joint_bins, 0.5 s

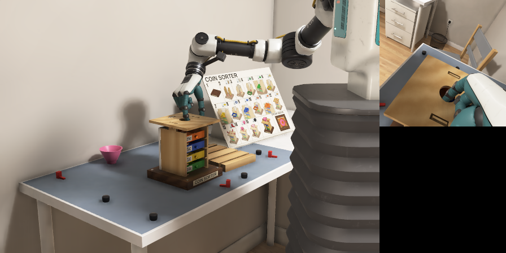R joints 7 59 90 97 -82 -46, 384 -420 187, -20 18 -96, 64 77 2, 36, tips 15 12 124, 14 82 126, 7 45 63, -10 43 56, -22 42 51. Torso joints 443. Base. Camera 380 1018 516, 1 -97 -24, -100 -1 -1

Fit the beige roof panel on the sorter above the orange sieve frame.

128 129 129 129 128 128 111 128 115 130 126 143 129 128 127 132 128 127 132 128 127 131 128 128 128 128
